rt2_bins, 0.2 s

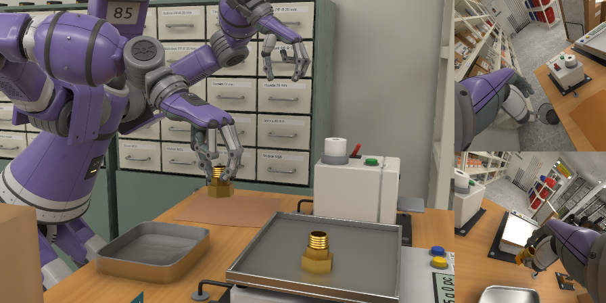R 571 -412 142, 19 -5 -98, 94 -28 20, 17, tips 15 31 123, 25 63 124, 6 63 124, -10 43 56. L 573 -3 276, 0 0 -100, -100 0 0, 42, tips 15 -18 124, 24 -75 125, 7 -75 125, -10 -40 66. Camera 842 -1110 333, -34 92 -20, 94 34 0

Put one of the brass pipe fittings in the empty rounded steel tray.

0 91 131 126 130 128 126 248 128 128 128 128 128 128 128 128 128 128 128 128 128 128 128 128 128 128 143 128 128 128 128 128 128 128 128 128 128 128 128
